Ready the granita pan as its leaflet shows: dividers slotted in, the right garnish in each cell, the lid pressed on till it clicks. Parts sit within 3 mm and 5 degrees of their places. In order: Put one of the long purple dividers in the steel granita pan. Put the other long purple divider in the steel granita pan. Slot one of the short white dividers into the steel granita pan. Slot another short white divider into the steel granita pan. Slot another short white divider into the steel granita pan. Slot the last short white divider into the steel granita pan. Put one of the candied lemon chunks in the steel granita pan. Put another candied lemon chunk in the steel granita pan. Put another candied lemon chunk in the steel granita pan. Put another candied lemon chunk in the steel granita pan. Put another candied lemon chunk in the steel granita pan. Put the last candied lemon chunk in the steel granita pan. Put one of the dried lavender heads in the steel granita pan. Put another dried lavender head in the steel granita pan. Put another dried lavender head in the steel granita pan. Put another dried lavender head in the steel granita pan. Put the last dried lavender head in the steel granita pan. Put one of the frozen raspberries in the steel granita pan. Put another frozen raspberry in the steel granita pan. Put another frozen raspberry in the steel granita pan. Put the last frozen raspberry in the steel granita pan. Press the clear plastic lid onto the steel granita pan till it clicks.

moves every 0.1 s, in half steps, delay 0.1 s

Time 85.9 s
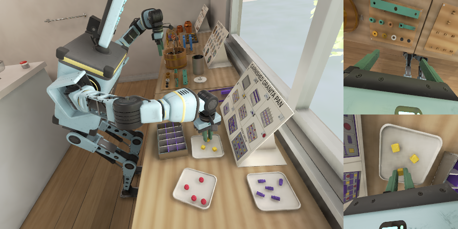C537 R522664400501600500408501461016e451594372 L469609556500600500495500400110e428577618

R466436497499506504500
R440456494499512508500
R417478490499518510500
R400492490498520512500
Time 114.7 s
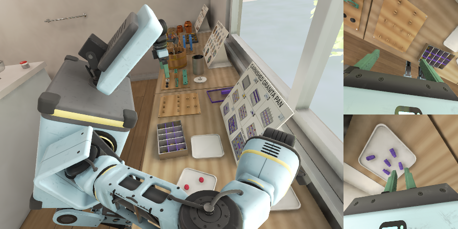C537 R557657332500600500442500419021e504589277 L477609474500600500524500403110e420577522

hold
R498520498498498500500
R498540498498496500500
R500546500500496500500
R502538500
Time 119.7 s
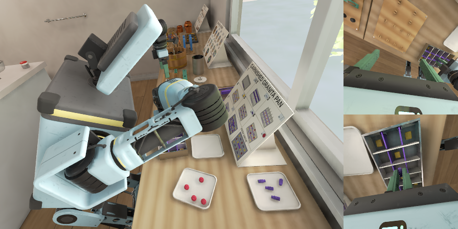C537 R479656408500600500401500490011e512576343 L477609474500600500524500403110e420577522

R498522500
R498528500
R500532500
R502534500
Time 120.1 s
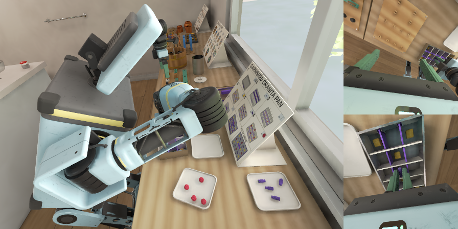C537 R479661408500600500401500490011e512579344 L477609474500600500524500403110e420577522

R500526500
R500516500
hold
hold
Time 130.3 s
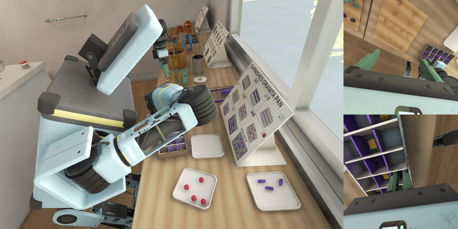C537 R468666417500600500400500490011e508584357 L477609474500600500524500403110e420577522

hold
R500500500500500500503
hold
hold
hold
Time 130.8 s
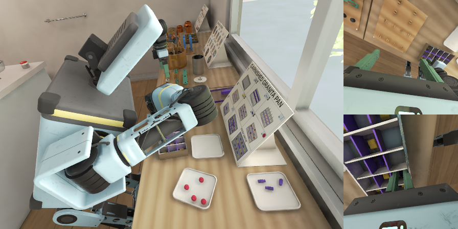C537 R468666417500600500400500490014e508584357 L477609474500600500524500403110e420577522

R500490500
R500474500
R500460500
R500452500
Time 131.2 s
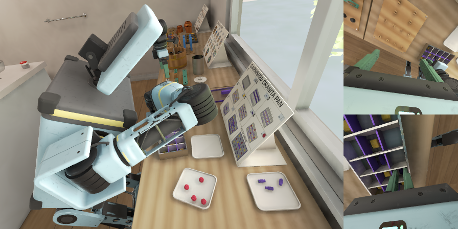C537 R468661417500600500400500490014e508581356 L477609474500600500524500403110e420577522

R510454488500506500500
R525466464500514500500
R541480440500522500507
R554492424500530500500e522482412
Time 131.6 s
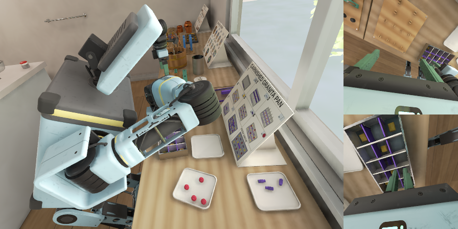C537 R472654412500600500400500497015e510577350 L477609475500600500524500403110e420577522

R559498419498534500500e519484404
R559500419498534500500e513488403
R561502420500534500500
R563500420500536500500
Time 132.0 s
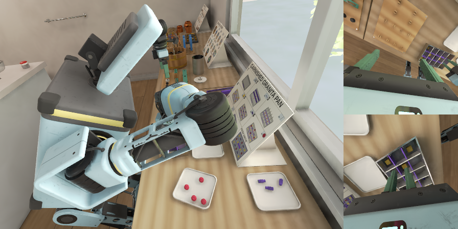C537 R485653394500600500403500523021e514574330 L477609475500600500524500403110e420577522

R565500420498538500500
R567500423498538500500
R568502427500538500500e484506410
R568502429500538500500e479504415
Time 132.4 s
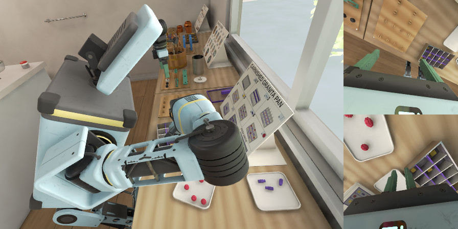C537 R499653376499600500413499550021e513575306 L477609474500600500524500403110e420577522

R569500431498538500500e477506423
R575500434498540500500e478510433
R578500437498544500500
R582502438500546498500
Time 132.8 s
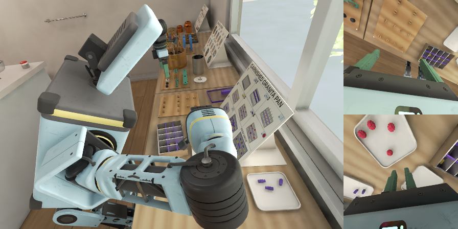C537 R515653361499600500432500574021e508577289 L477609474500600500524500403110e420577522

R582502442500544498500
R581500447498544500500
R583500456498546500500e494506487
R589502459500550500500e498500498
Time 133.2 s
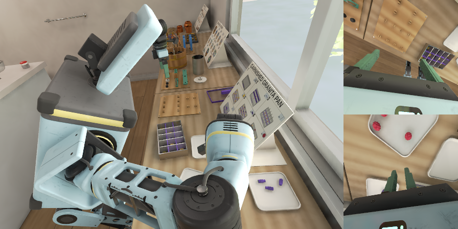C537 R532654348499600500461500592021e504580279 L477609474500600500524500403110e420577522

R594502462500552500500
R597500467498554500500
R596502475498552500500
R591504480500550498500
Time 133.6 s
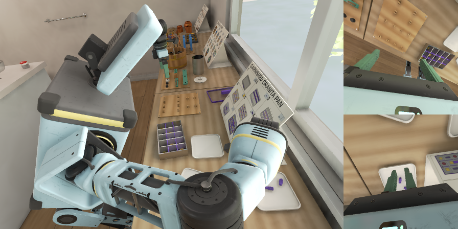C537 R553654339499600500501500600021e505581281 L477609474500600500524500403110e420577522

R573510487500540498500
R546518492498526498500
R523518496498514498500
R508510499500504500500
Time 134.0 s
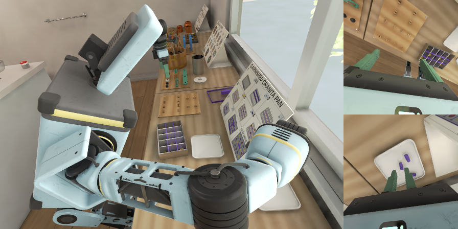C537 R567657336499600500527500596021e509584287 L477609474500600500524500403110e420577522

hold
hold
hold
hold
R500520502500500498500
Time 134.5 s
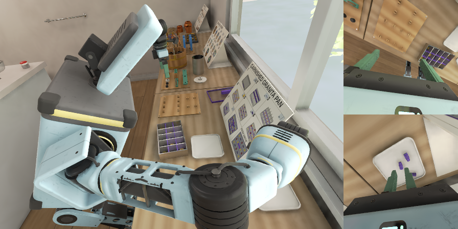C537 R567657336499600500528500596021e510585288 L477609474500600500524500403110e420577522

R497540504
R498546502
R500540500
R500522500
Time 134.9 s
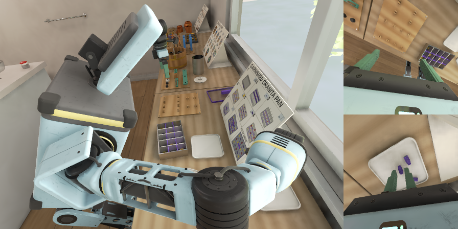C537 R567665337500600500528500596021e510588288 L477609474500600500524500403110e420577522

hold
R500500500
hold
R500500500500500500497
R500500500500500500496
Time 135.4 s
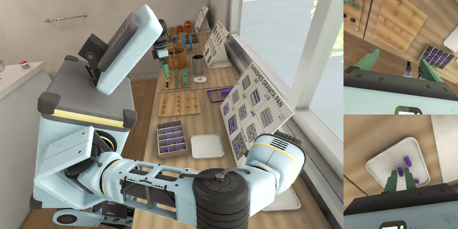C537 R567667337500600500528500596021e511589289 L477609474500600500524500403110e420577522

R500500500500500500497
hold
R500500500500500500497
hold
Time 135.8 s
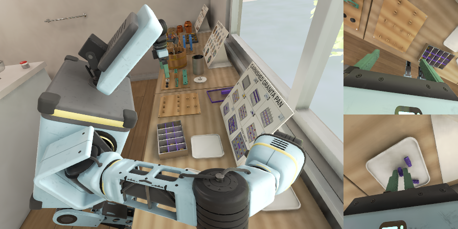C537 R567667337500600500528500596013e511589289 L477609474500600500524500403110e420577522

R500500500500500500497
hold
R500494500
R500468500e496478499
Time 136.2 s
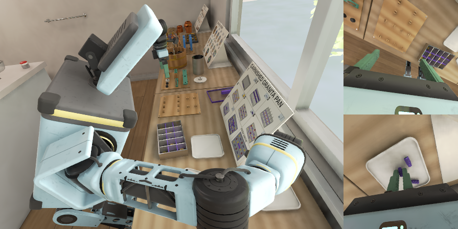C537 R567667337500600500528500596012e511589289 L477609474500600500524500403110e420577522

R498440502
R478434510500496500500
R454446520500494500500
R429466532500490500500
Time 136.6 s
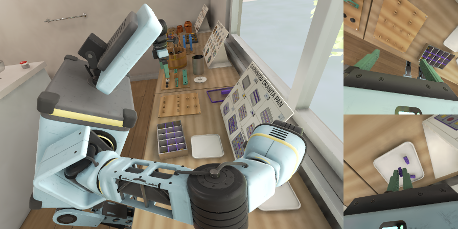C537 R564655338500600500526500597011e509584287 L477609475500600500524500403110e420577522

R411488543500488500500
R406498548500484500500
R408500550500480500500e495480503
R407500554500476502500
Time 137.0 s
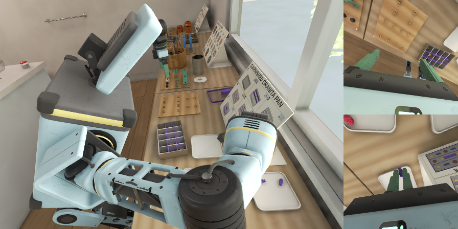C537 R545652348501600500516500599011e506580283 L477609474500600500524500403110e420577522

R409500557500472502500
R416500562500466502500
R419500565500462502500
R422500569502456500500
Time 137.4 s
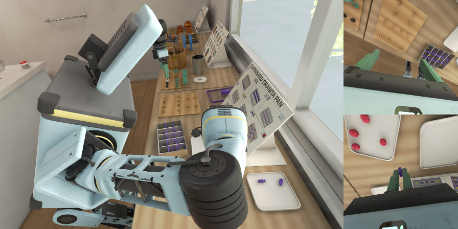C537 R526652361501600500492501600011e507576288 L477609474500600500524500403110e420577522

R426500574502450500500e519490564
R434500573500448502500e517486572
R438500572500444502500
R442500575500440500500
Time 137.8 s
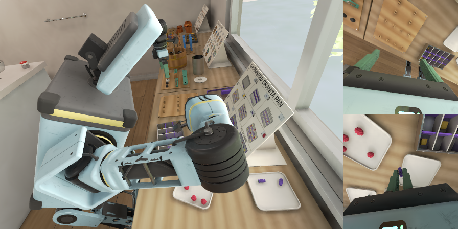C537 R510652378500600500455500590011e512574302 L477609474500600500524500403110e420577522

R445500580500436500500
R448500584500432500500
R452500585502430500500e500506591
R458500584502428500500
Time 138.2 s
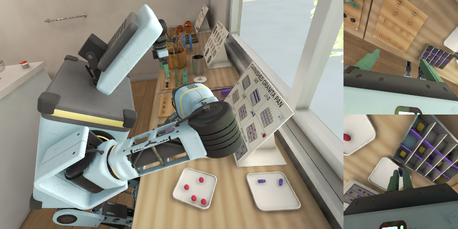C537 R498652396501600499418501557011e514575321 L477609474500600500524500403110e420577522

R461500582500428500500
R466502577500432500500
R470504568502440500500
R479512547502458500500
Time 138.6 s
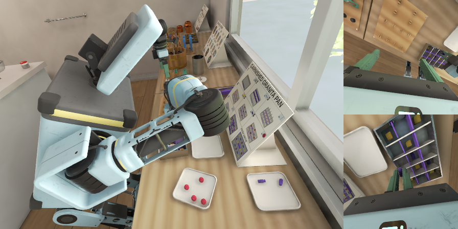C537 R490653414500600500400500507011e513578341 L477609475500600500524500403110e420577522

R489520528500474500500
R496516511500488500500
hold
R500500500
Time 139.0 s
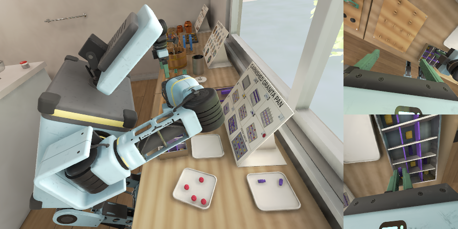C537 R488656419500600500401500490011e512581348 L477609475500600500524500403110e420577522

hold
hold
R500508502
R500518502502500498500
R500524502
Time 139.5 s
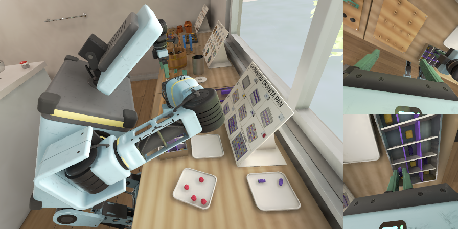C537 R488657419500600500400500490011e512582348 L477609474500600500524500403110e420577522

R500528500
R500532500e498510510
R500534500
R500526500
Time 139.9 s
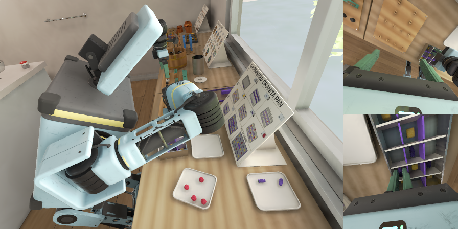C537 R488664419501600501401501490011e512584350 L477609474500600500524500403110e420577522

R500516500
hold
R500502500
hold
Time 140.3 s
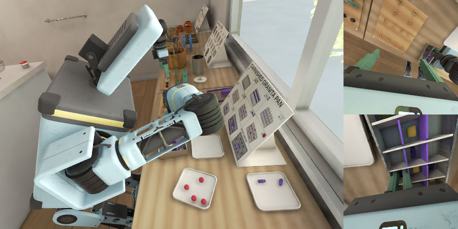C537 R488667420501600501401501490011e512586350 L477609474500600500524500403110e420577522

hold
R500500500500500500503
hold
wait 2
R500496500
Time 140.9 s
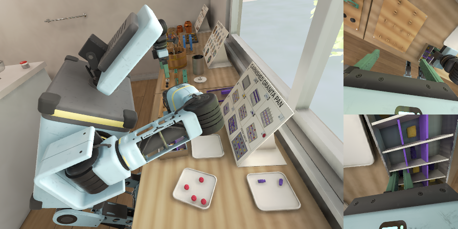C537 R488667420501600501401501490014e512586350 L477609474500600500524500403110e420577522

R500482500
R502466500
R500454500
R503450494
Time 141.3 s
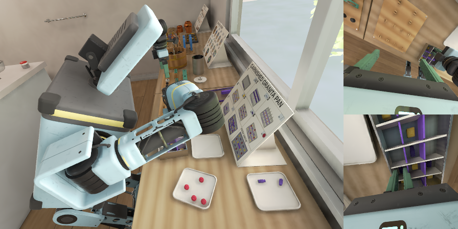C537 R488662420501600501401501490014e512584350 L477609474500600500524500403110e420577522

R514460470498492500500
R527474442500484500507
R539486420500478500500
R545496409500476500500e515492403
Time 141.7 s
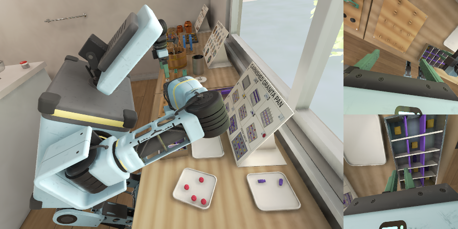C537 R492654411501600501402501482021e513580341 L477609475500600500524500403110e420577522

R546502405498474500500
R548500405498472500500
R550502405500472502500
R551502408500472500500
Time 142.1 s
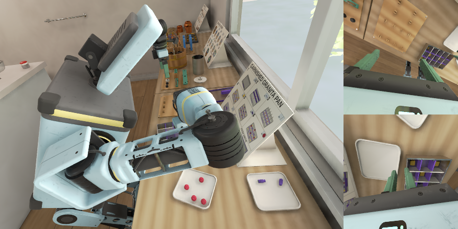C537 R502654390501600501407501462021e516580319 L477609475500600500524500403110e420577522

R553502408498470500500e484504399
R557500411498468500500
R560500415500466500500
R563502420500464500500
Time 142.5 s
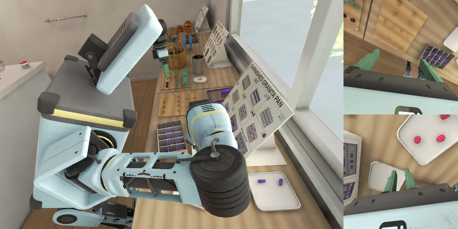C537 R514654369500600501419501442021e512582296 L477609475500600500524500403110e420577522

R571502423498462500500
R578502429498458498500e476506451
R582502442498454498500e484508467
R586500452498452500500e494510487
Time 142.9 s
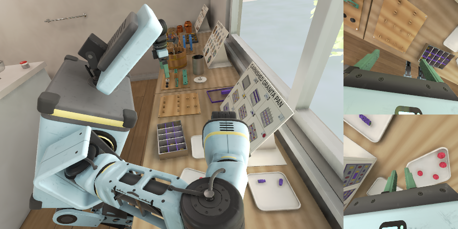C537 R530654352500600501440501420021e506585281 L477609474500600500524500403110e420577522

R592500464500448500500e504512503
R600500473500444498500e511510516
R600504486500446498500e520510534
R592506494498450498500e523506543
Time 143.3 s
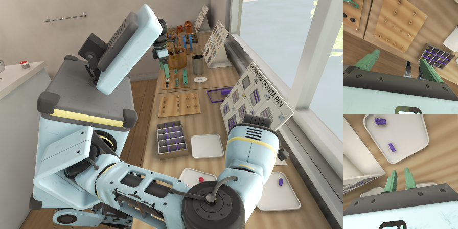C537 R551654345500600501476501403021e506588280 L477609474500600500524500403110e420577522

R565514500498462498500e520512536
R538518503500478498500
R516516501500490500500
hold
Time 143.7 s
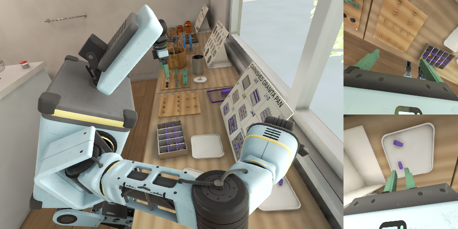C537 R563657344500600501499501400021e510590288 L477609475500600500524500403110e420577522

hold
R500500502
hold
hold
R498520500500502500500
